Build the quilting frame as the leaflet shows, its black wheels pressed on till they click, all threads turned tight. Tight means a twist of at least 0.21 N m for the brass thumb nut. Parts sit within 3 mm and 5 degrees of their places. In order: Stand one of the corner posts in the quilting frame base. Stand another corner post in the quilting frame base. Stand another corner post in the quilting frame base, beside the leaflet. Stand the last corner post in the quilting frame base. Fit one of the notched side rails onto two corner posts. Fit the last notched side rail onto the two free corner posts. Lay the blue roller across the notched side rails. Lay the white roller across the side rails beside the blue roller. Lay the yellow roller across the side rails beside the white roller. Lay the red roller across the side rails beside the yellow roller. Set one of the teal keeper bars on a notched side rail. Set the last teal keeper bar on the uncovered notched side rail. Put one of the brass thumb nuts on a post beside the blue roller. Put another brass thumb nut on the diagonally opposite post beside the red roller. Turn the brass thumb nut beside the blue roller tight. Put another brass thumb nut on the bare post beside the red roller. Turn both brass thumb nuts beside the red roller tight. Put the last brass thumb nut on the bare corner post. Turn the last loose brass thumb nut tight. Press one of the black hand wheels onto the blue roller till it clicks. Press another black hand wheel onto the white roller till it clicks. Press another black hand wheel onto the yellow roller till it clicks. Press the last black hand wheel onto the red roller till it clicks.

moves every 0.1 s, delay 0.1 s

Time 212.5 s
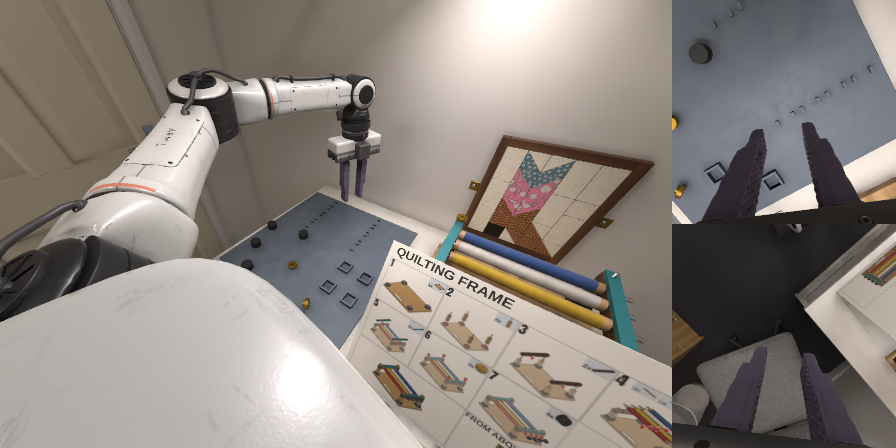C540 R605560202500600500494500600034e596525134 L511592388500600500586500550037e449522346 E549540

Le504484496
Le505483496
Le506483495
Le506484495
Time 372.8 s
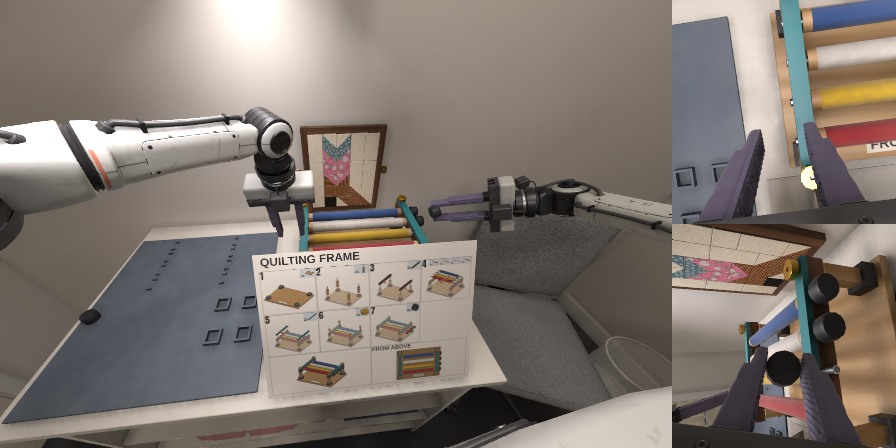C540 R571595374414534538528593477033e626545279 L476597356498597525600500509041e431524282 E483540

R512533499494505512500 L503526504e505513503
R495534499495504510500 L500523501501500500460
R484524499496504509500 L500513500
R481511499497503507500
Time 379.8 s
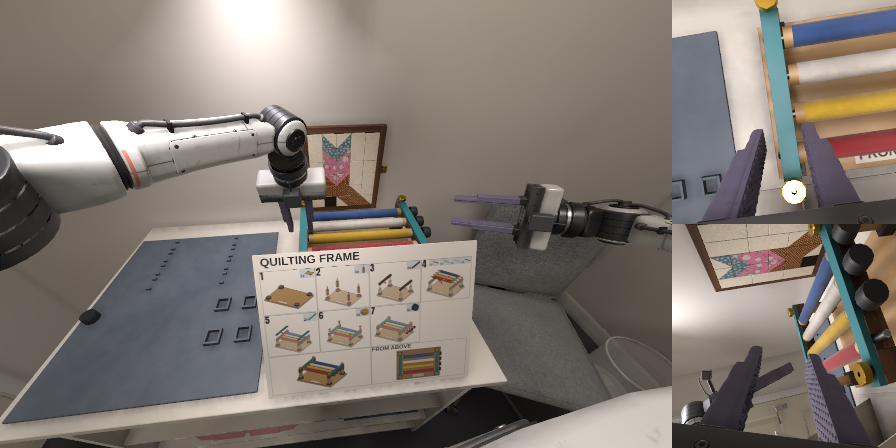C540 R568579357411519542504594466044e634537260 L477594358498597526600499509037e432523281 E483540

hold
hold
L500501500
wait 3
B500500503
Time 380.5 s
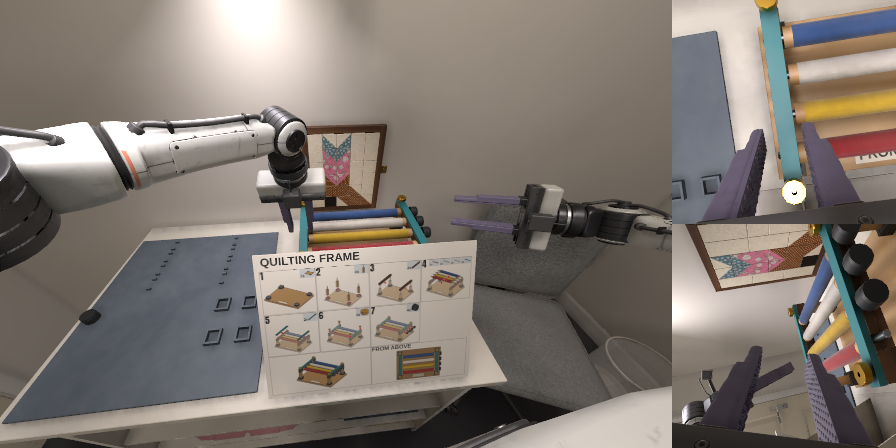C540 R568579357411519542503594466044e634537260 L477595358498597526600499509037e432523281 E483540

B500500509
B500500519
B500500529
R498500500 L499500500 B500500539
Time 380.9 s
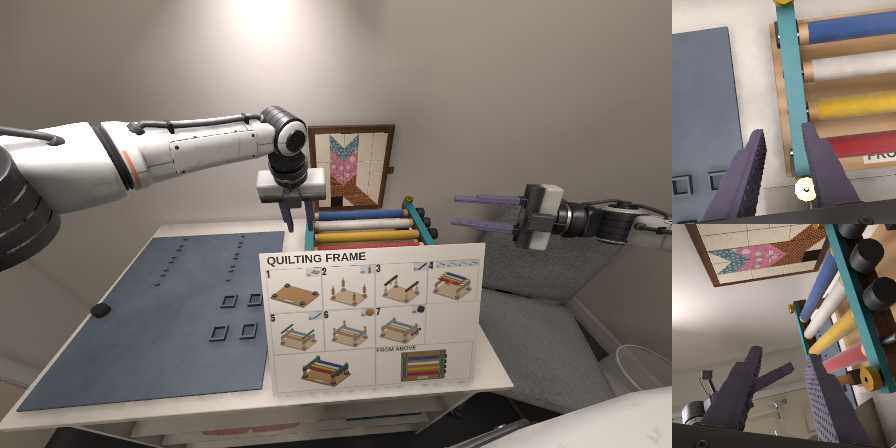C540 R568579357411519542503594466044e633537260 L477595358498597526600499509037e432523281 E483540

B500500548
L499500500 B500500556
L499500500 B500500563
R499500501 B500500568
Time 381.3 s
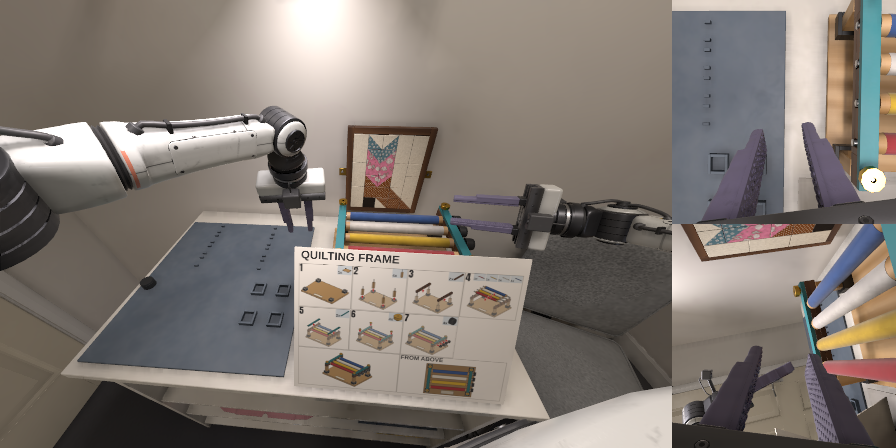C540 R568580357411519542504594466044e634537260 L477595358498597526600499509037e431523281 E483540

L499500500 B500500573
B500500577
B500500579
B500500579
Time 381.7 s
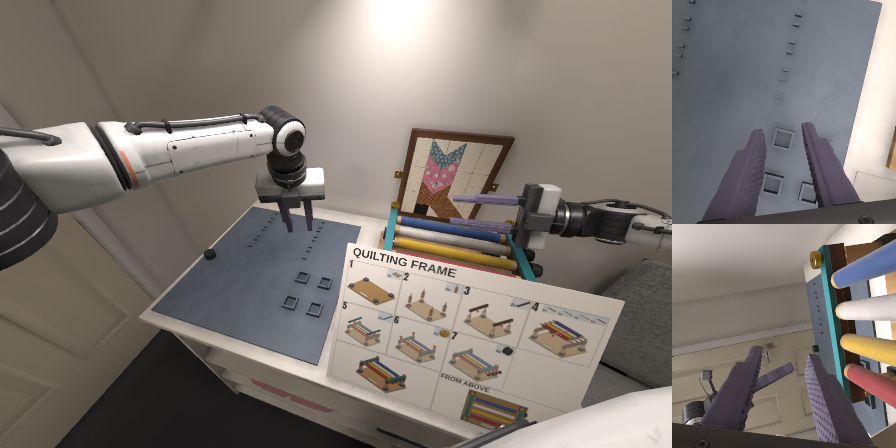C540 R568580357411519542504594466044e634537260 L477595358498597526600499509037e431523281 E483540

B500500579
B500500578
B500500574
B500500570
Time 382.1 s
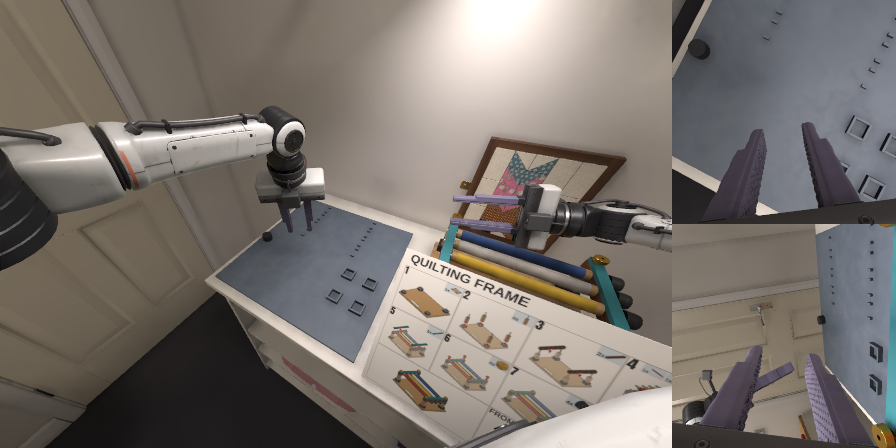C540 R568580357411519542504594466044e634537260 L477595358499597526600499509037e431523281 E483540

B500500564
B500500558
B500500550
R501500499 B500500541
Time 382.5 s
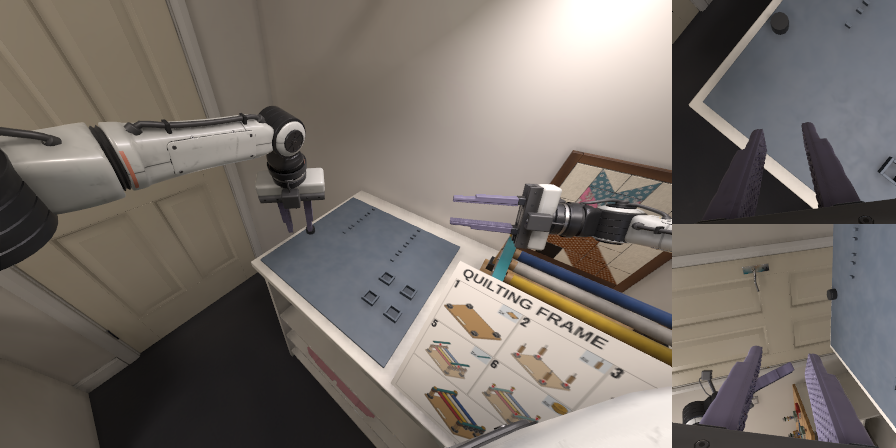C540 R568579357411519542504594466044e634537260 L477595358499597526600499509037e431523281 E483540

L501499500 B500500532
B500500522
R501500500 L501500500 B500500512
R502500500 L502500500
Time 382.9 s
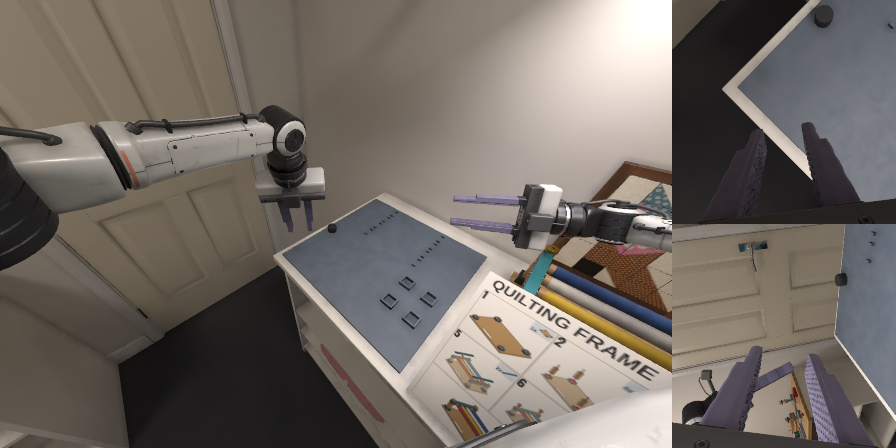C540 R568579357411519542504594466044e634537260 L477594358499597526600499509037e432523281 E483540

hold
hold
hold
hold
R491505506501500495500 L489500487499499500500
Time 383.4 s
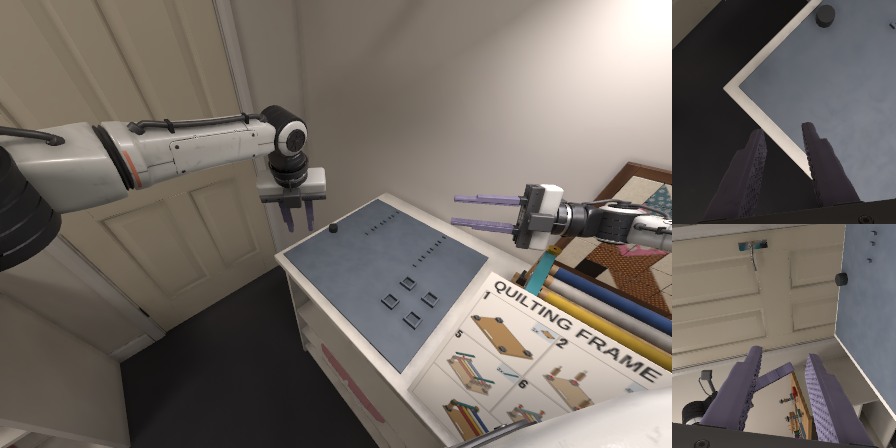C540 R568579357411519542504594466044e634537260 L477594358498597526600499509037e432523281 E483540

R482511512502501489500 L477500473498497499500
R474513515503501485500 L467499464497496499500
R472515518504502483506 L464499459497496499500e453487480
R472517519504502483500 L463500457496496499500e454487476
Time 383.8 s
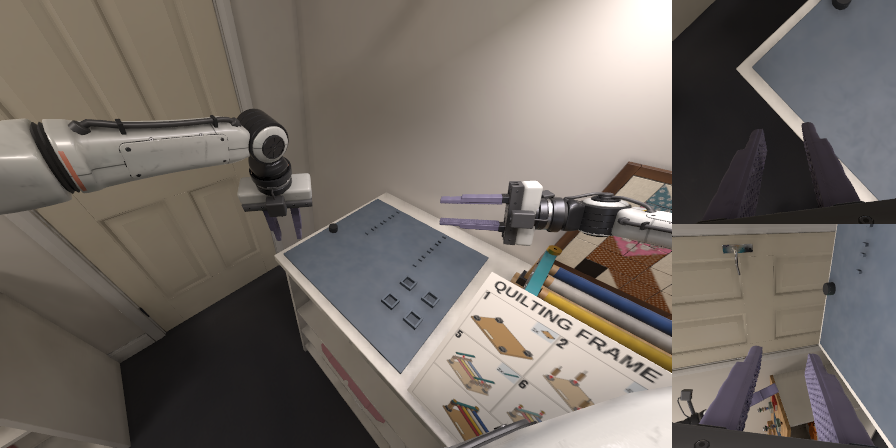C540 R560584362416532544519593469044e633538264 L467594346498597523599499513037e414518275 E483540

R473517519504502483500 L462500456496495499500e457490474
R473516520504502482500 L462500456495495499500e459492471
R472515520504502482500 L462500456495495499500
R473515520504502482500 L462500456496495500500
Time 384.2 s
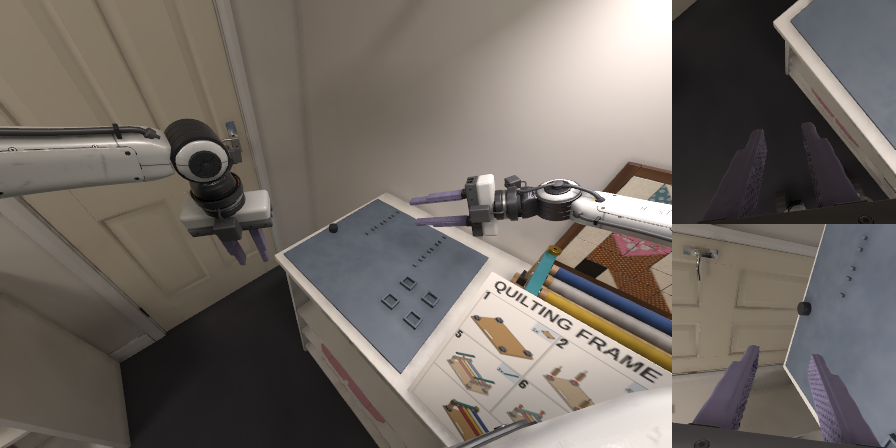C540 R548591371428550548542587474050e629542274 L451594327499598519598498520037e395515263 E483540

R474516520504502482500 L462500455496496500500
R474516520504502482500 L462500456495496499500
R474516520504502482500 L461500456495495499500e469502458
R475515521504503482500 L462500456496495499500e472502455
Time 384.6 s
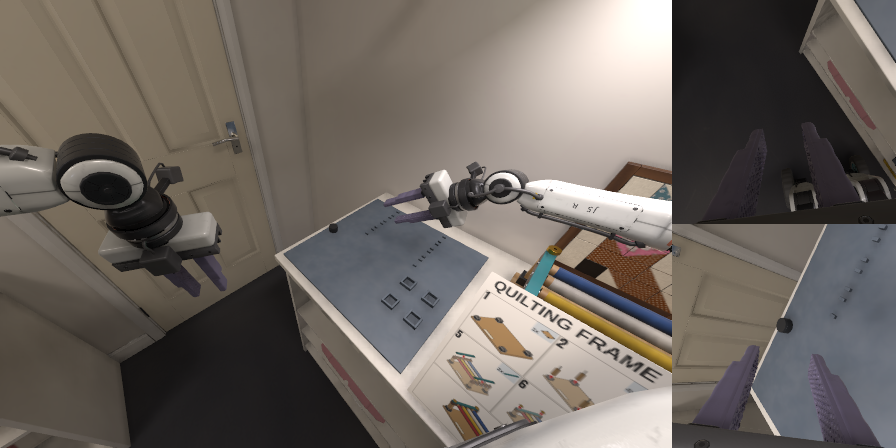C540 R535598379444564552563574477050e620546288 L434594308499599513596498526037e380516245 E483540

R475514521504503482500 L463500456496495500500
R475513521504502482500 L462500456495495500500
R475514521504502482500 L462500456495496499500
R475513521505502482500 L462500456496496499500
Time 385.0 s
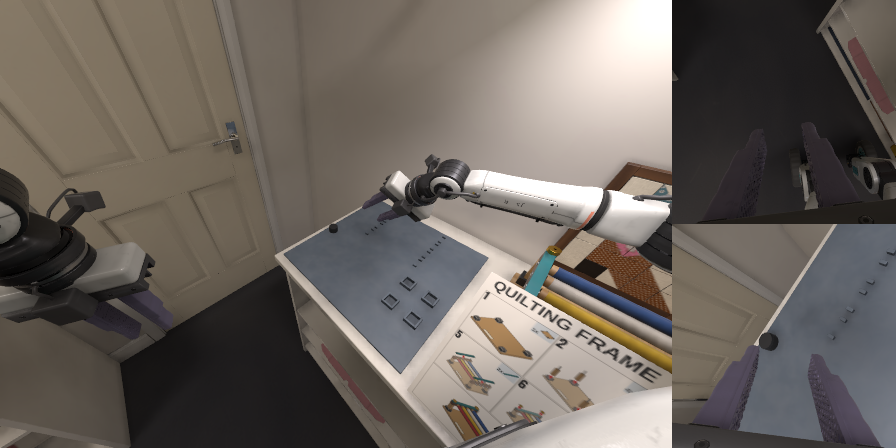C540 R524604388464574557580556479050e604549303 L418594290499600508594498533037e369521224 E483540

R474513519505502482500e451500530 L462500456496495500500
R474514519504502482500 L463499456496495500500
R474513520504502482500 L465499458496496499500
R474514520504502483500 L471500466496497499500
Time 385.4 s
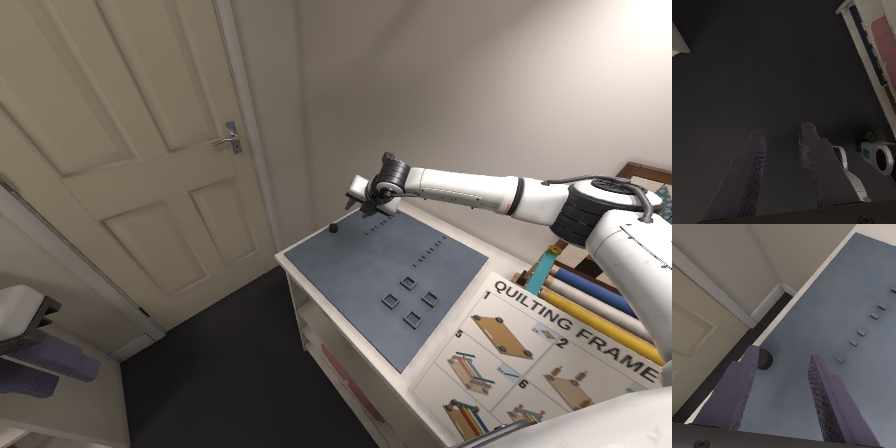C540 R513610397486577563592534479050e582549315 L402594271500600504592498540037e366531200 E483540

R475516519504501483500 L478500476497498500500
R476519519504501482500 L488500488498499501500
R477520517504501483500 L496500496
R482520512503501487500
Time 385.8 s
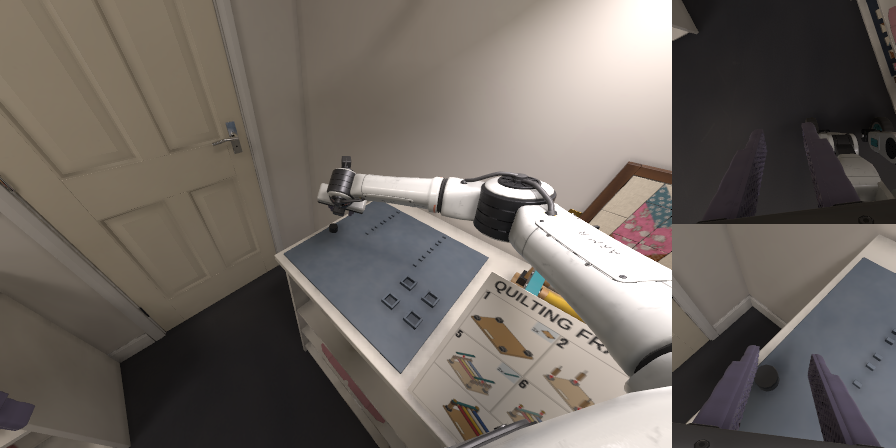C540 R502617405507574567597510479050e554552318 L395594262501600501591499542037e366536192 E483540

R489519508502501492500
R496512504501500496500
hold
hold
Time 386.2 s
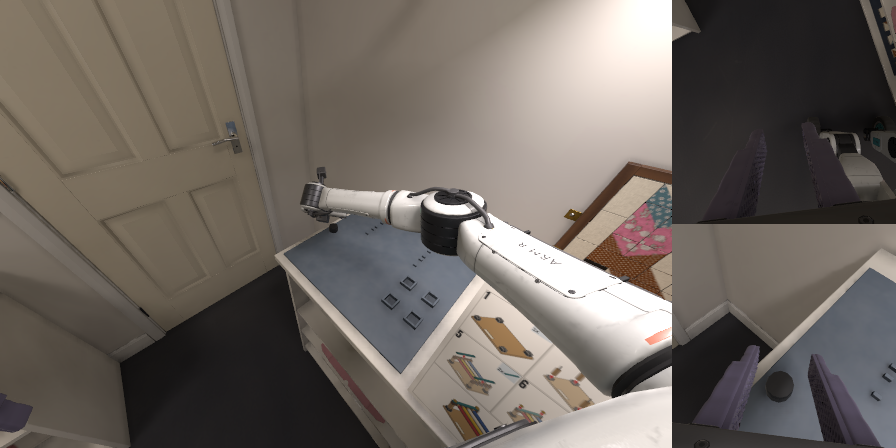C540 R498623408516571569598500478050e543555316 L395594262500600500591500542037e367535193 E483540

R500501499
hold
R500502500
R501511500
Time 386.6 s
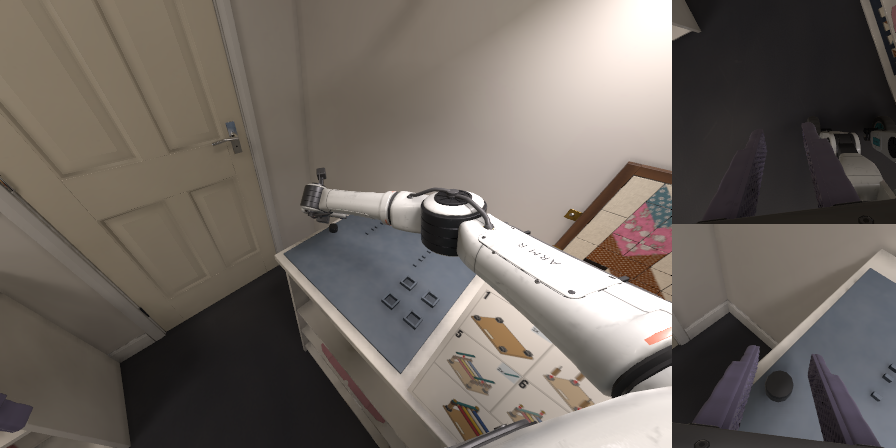C540 R498623408515571569598500478050e543555316 L395594262500600500591500542037e366535193 E483540

R501520499
R500524499
R500523500
R500521500
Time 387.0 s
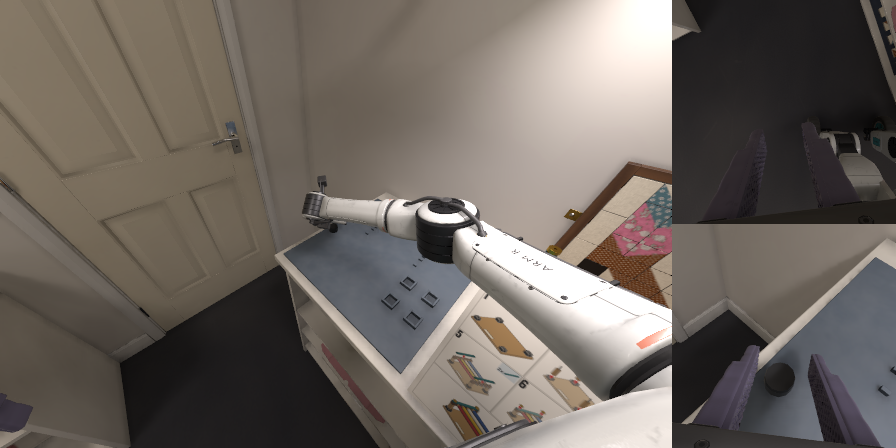C540 R498631408516571569598500478050e540560314 L395594262500600500591500542037e366535193 E483540

R500517500500500500460
R500510500500500500460
R500504500500500500460
R500501500500500500465
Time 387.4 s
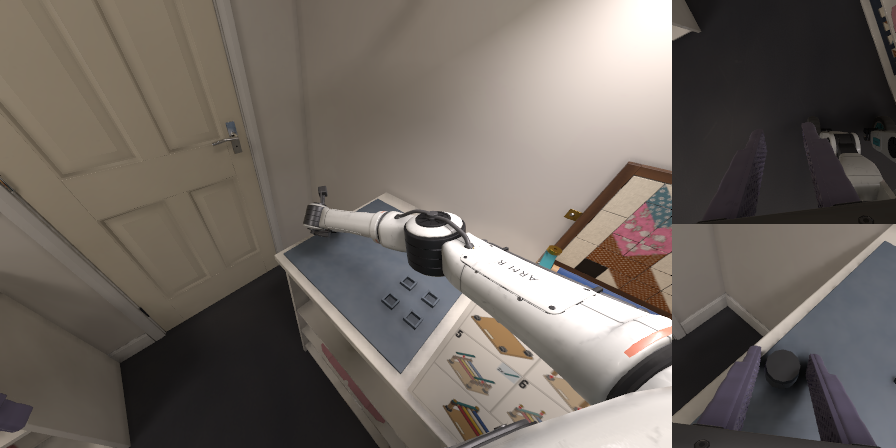C540 R498637408516571569598500478033e538563312 L395594262500600500591500542037e366535193 E483540

hold
hold
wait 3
R500485500
R500469500
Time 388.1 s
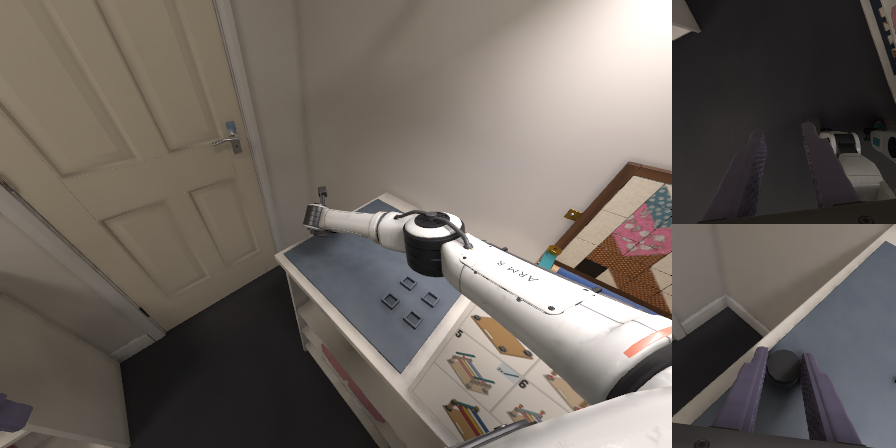C540 R498635408516571569598500478033e539562313 L395594262500600500591500542037e366535193 E483540

R500454501
R500449500
R500446500
R501447500
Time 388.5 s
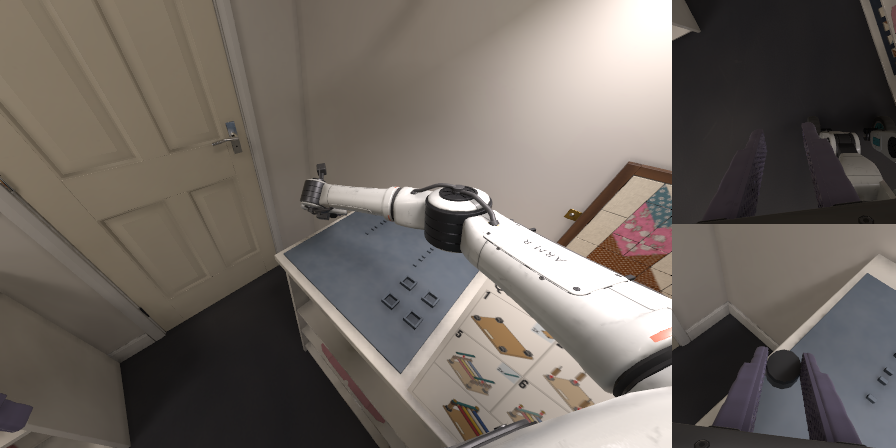C540 R498614408515571569598500478033e546551317 L395594262500600500591500542037e366535193 E483540

R500448501
R500451500
R500460500
R500472500
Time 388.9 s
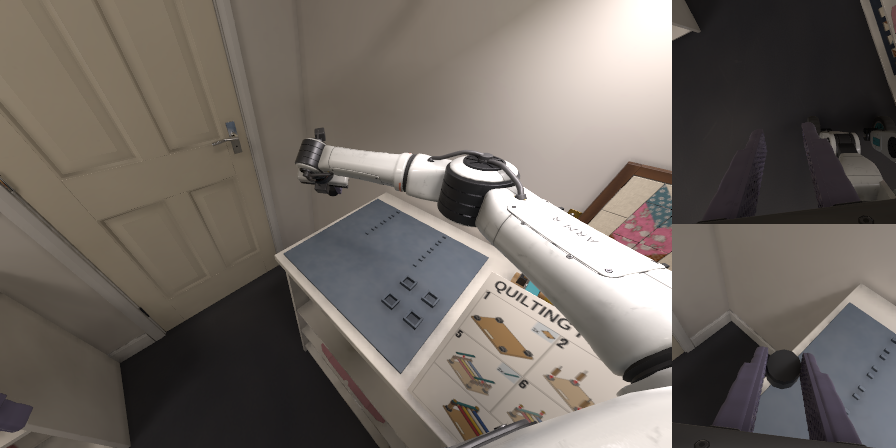C540 R498593408515571569598500478033e549541319 L395594262500600500591500542037e366535193 E483540

R500486501
R500495501
hold
hold
B500500498
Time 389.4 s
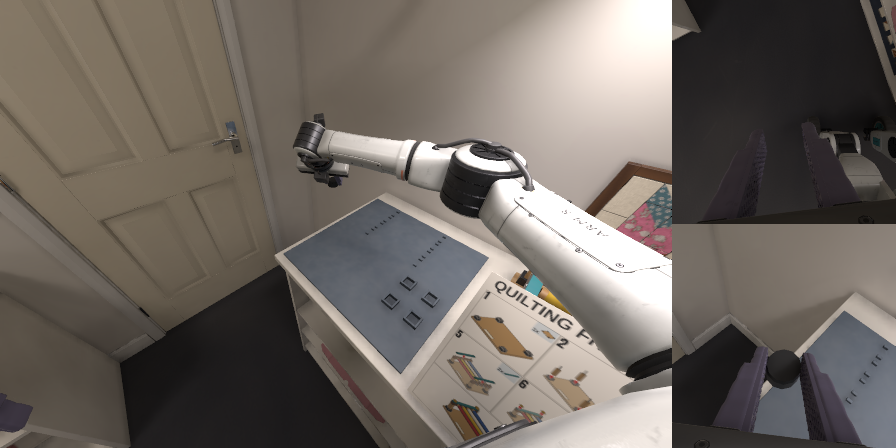C540 R498589408516571569598500478033e549539319 L395594262500600500591500542037e366535193 E483540

B500500491
B500500480
B500500470
R502501500 B500500461
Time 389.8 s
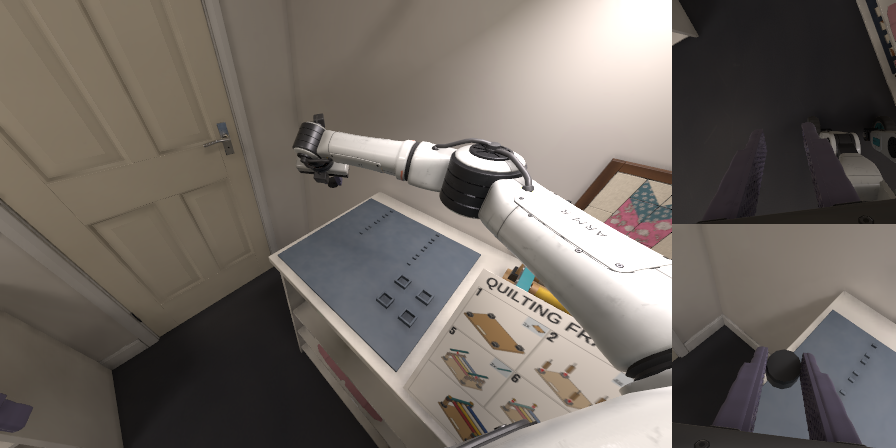C540 R498589408516571569598500478033e549539319 L395594262500600500591500542037e367535193 E483540

R502500500 L501500501 B500500452
B500500443
R501500500 B500500437
B500500431
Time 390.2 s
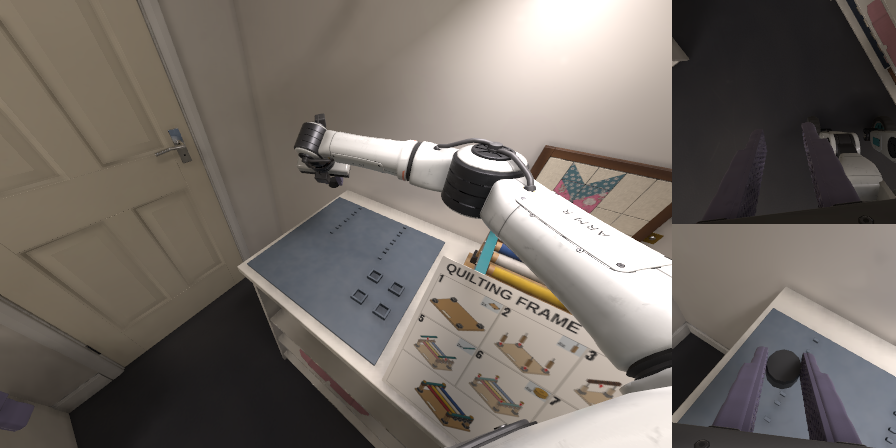C540 R498589408516571569598500478033e549539319 L395594262500600500591500542037e366535193 E483540

B500500426
R500500500500501500500 B500500423
B500500421
R500500500 B500500421
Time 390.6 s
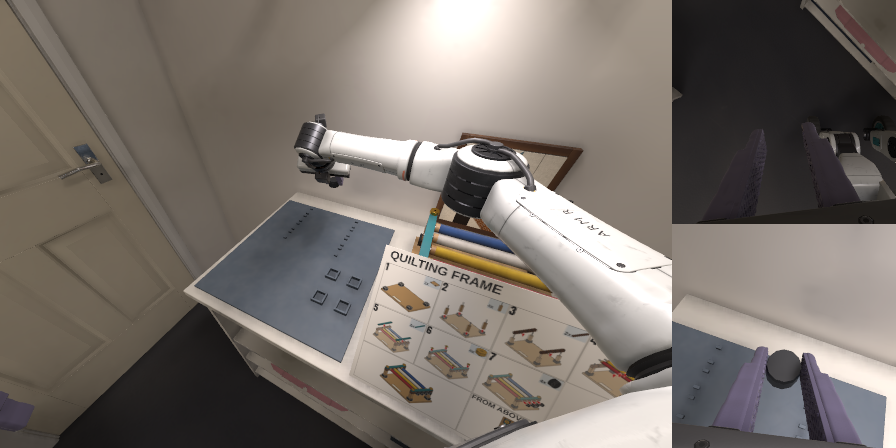C540 R498589408516571569597500477033e549539319 L395594262500600500591500542037e366535193 E483540

B500500421
B500500423
B500500426
L500500500 B500500431
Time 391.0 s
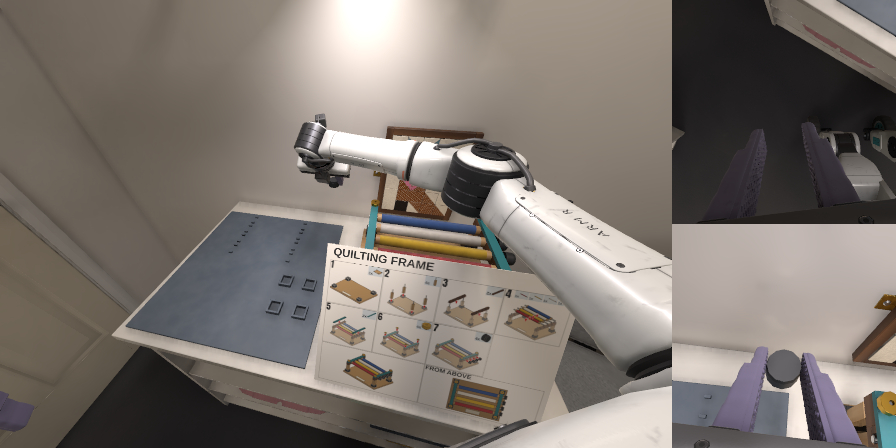C540 R498589408516571569597500477033e549539319 L395594262500600500591500542037e366535193 E483540

B500500437
B500500445
B500500453
R499499499 B500500461
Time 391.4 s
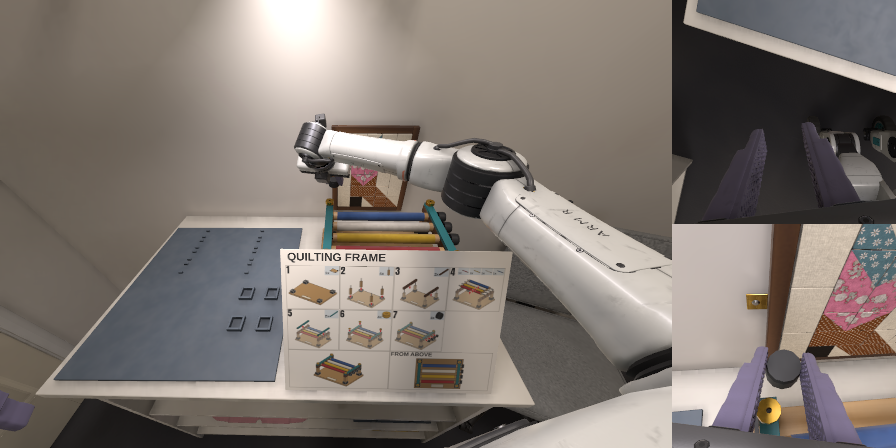C540 R498589408516571569597500478033e549539319 L395594262500600500591500542037e366535193 E483540

L499500499 B500500470
R498500500 B500500480
R498500500 B500500491
R498500500 L500500499
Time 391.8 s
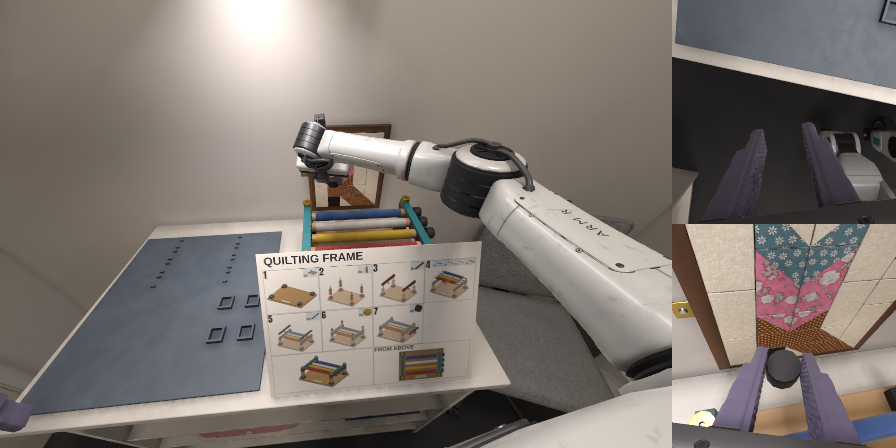C540 R498589408516571569597500478033e548539319 L395594262500600500591500542037e366535193 E483540

hold
hold
hold
R512501493499500506500 L508500515502501500500
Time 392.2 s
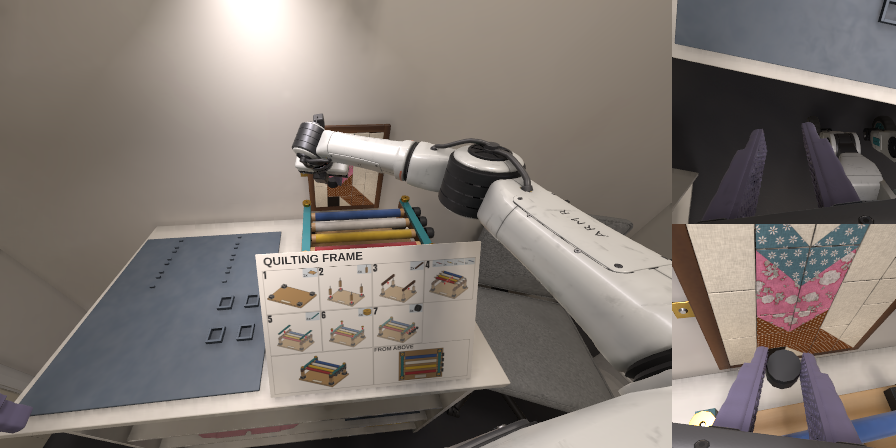C540 R498589408516571569597500477033e548539319 L395594262500600500591500542037e366535193 E483540

R525502486499500512500 L516500530504503501500
R537504482498500516500 L523499541505504502500
R542504478497501518500 L526499546506504502504
R542503476497501519500 L527500548506504501500
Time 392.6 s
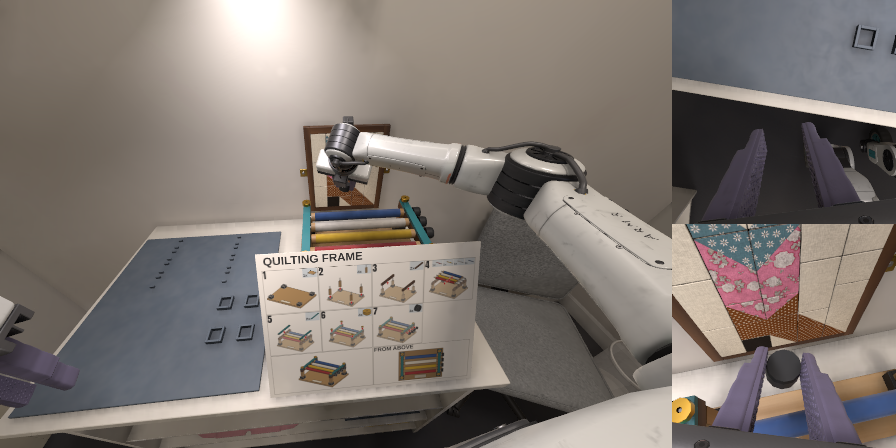C540 R511590401501574567595520477033e576541317 L403594278498600507593499537037e366528209 E483540

R542503475498501519500 L528500548507504501500e509481547
R542502476498500519500 L530500547507504502500
R542502476497500519500 L530499547507504502500
R542501476497500519500 L531499547507504501500
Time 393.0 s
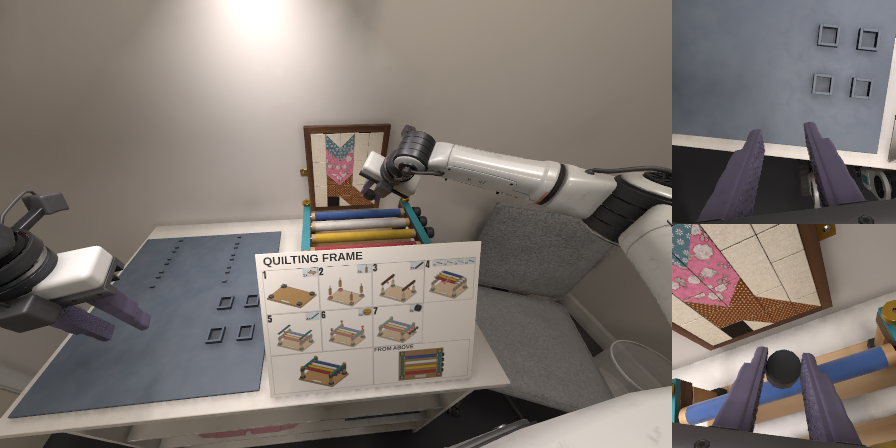C540 R529591390480573565586545475033e604545303 L416593299496599516595499532041e371521230 E483540

R542501476498500519500 L532499546507504501500
R542501476498500520500 L533499544507505501500e522493540
R542502476497500519500 L534499544508505501500e525492538
R542501477497500519500 L535499543507504502500
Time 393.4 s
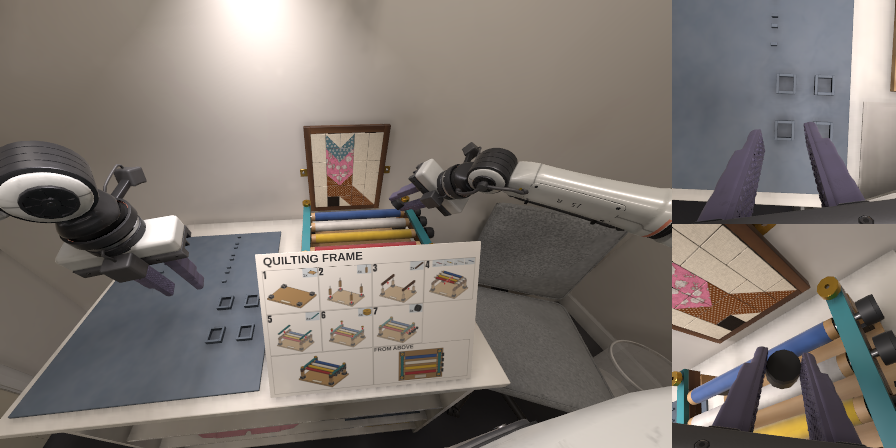C540 R548592380460566563569567473033e625543281 L431593318496597526597498525041e381518248 E483540

R540501477498500519500 L536499541507504502500
R536500481499501517500 L533499535506504501500
R531500484498501514500 L529499529506503501500
R527502485498500513500e508496475 L527499527506503501500
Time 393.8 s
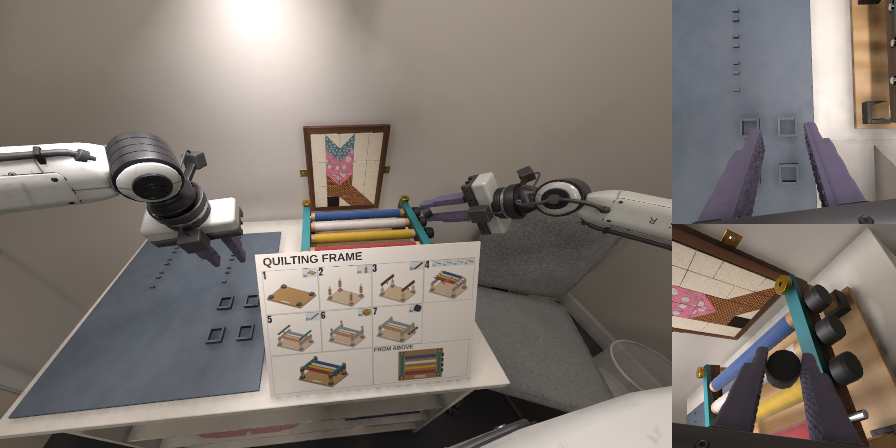C540 R564592371445556562550582470033e633538263 L445593333495594534598498519041e393518262 E483540

R526505484499500513500e506501477 L528499526505503501500e524499519
R526506485499500514500 L530499525505503501500e526498519
R525509485499500514500 L533499526505503501500e528500519
R523519484498499516500 L538501528506504501500e533503520
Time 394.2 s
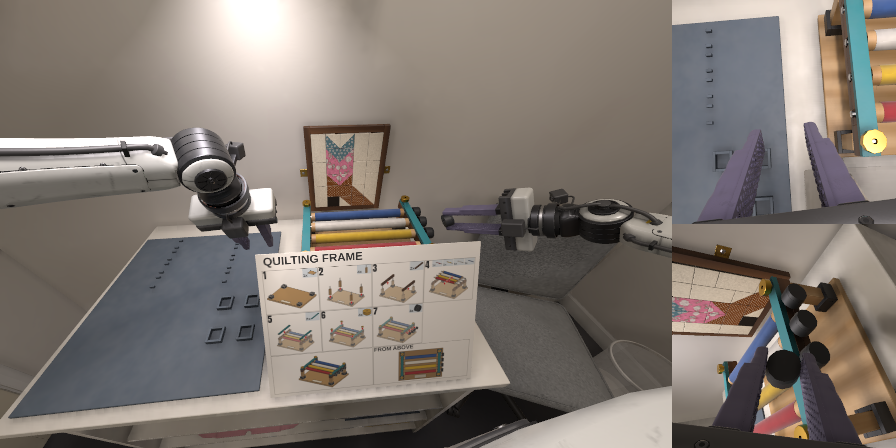C540 R576596364436545562532589468033e635539254 L459593345495591540599499515041e405518271 E483540

R516527486498499517500 L543501530507504501500
R503533491499500517500 L543505529506504502500
R489532495499501514500 L537512524505504501500
R482520498499501511500 L523520515504503500500
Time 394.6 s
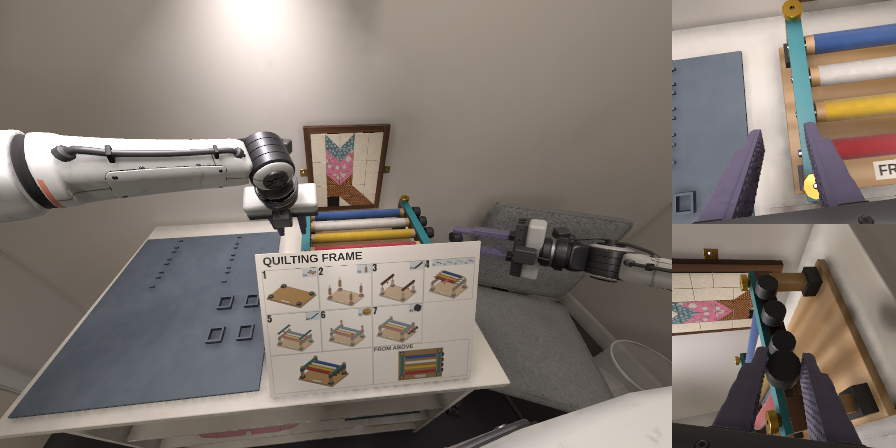C540 R577608360426529561509594467033e633543259 L476595356496588548600500509041e421521279 E483540

R482508499499501507500 L510525507503501500500
R490502499 L503524502
R497501499500500501500 L501519500e502507502
L500511500
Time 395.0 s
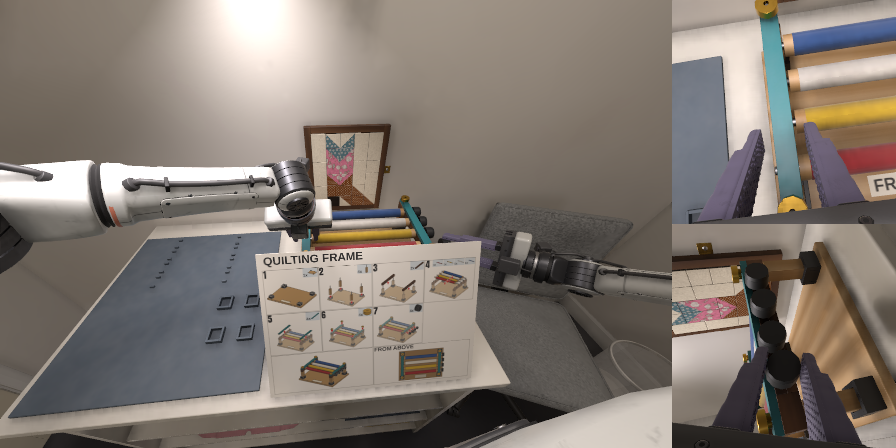C540 R573610360425524561503594466033e632543264 L479605358496587550600500508041e424527281 E483540

hold
hold
L500499500500500500460
hold
hold
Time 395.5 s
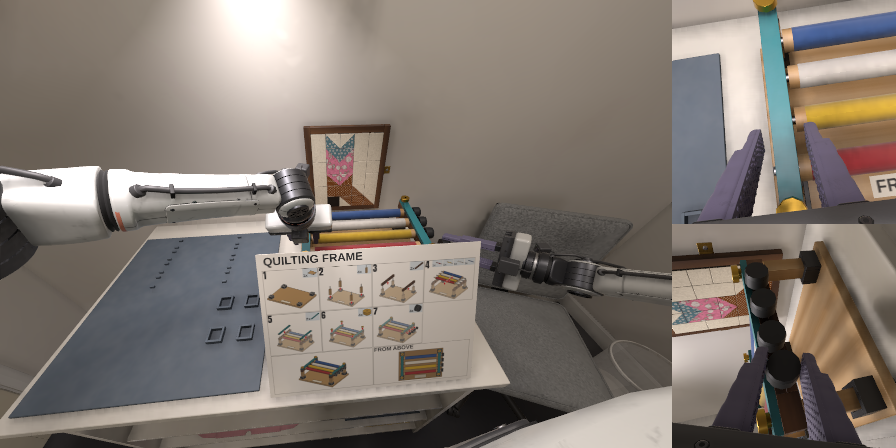C540 R573611360425524561503594466033e632543264 L479606358496587550600500508041e425527281 E483540

hold
hold
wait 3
R494500500
R489501500
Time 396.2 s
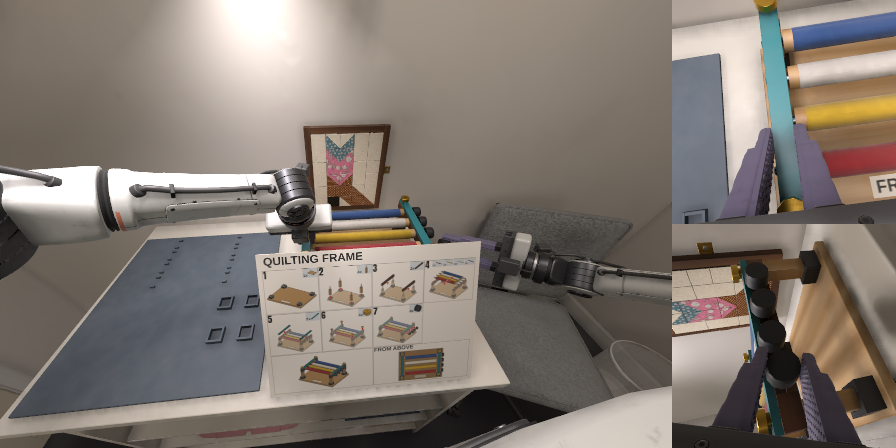C540 R573611360425524561503594466033e632543264 L479606358496587550600500508021e425527281 E483540

R487501499
R489501499
R492500499
R497500500
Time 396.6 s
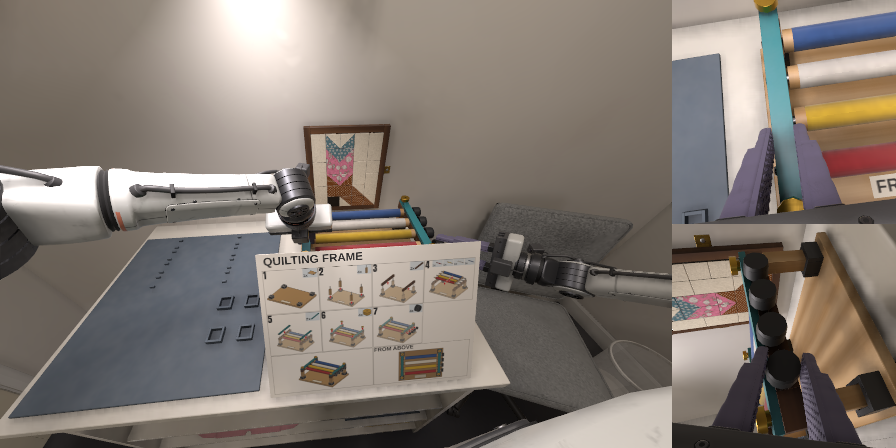C540 R568611359425524561503594466033e632543265 L479606358496587550600500508021e425527281 E483540

hold
hold
R496499499 L503500499500501499500
R492499499500499501500 L506500498
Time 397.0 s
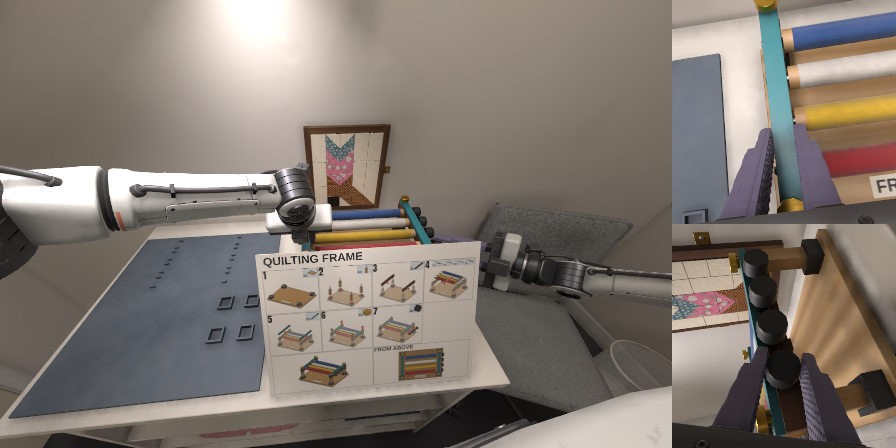C540 R567611359425524561503594466033e632543265 L479606358496587550600500508021e425527281 E483540

R490498499500498501500 L511500498500502498500
R487498498500497501500 L516500497500503497500
R483497498500496502500 L520500496500504495500
R479496497501495502500 L525499496500505494500
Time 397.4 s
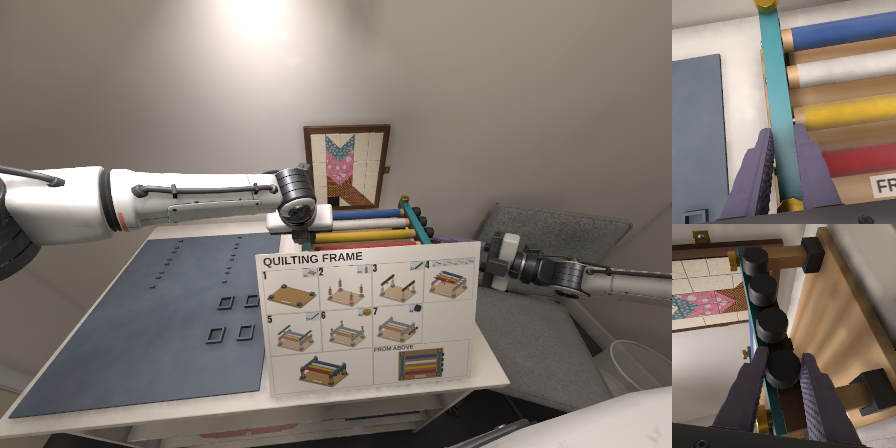C540 R566611360424524561503594466033e632543266 L480606359496586550600500508021e425527281 E483540

R476495497501494502500 L529499495500506493500
R473494496 L532499495500507492500
L533499495
R473494496501493503500
